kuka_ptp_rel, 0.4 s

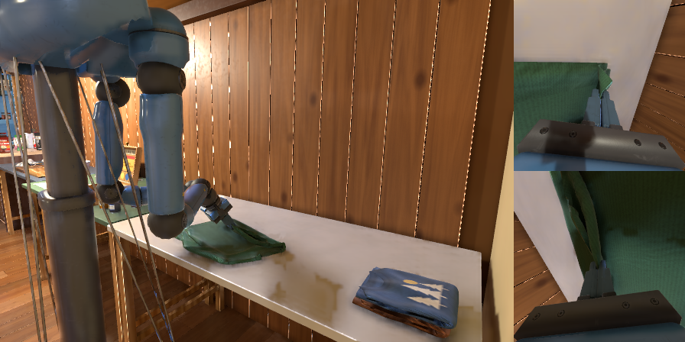R joints -44 -7 106 -28 -75 -39, 435 -11 52, 60 -5 -80, -79 7 -60, 4. L joints -11 -12 103 -6 -46 -82, 514 151 31, 71 -6 -70, 70 -6 71, 6. Torso joints 717. Base. Camera -226 -932 482, 64 74 -17, 76 -65 0

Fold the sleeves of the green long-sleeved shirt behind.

R: PTP_REL {A1 -1.31, A2 -1.13, A3 -0.30, A4 -2.53, A5 2.24, A6 2.04}
R: GRIP(3.0)
L: GRIP(4.1)
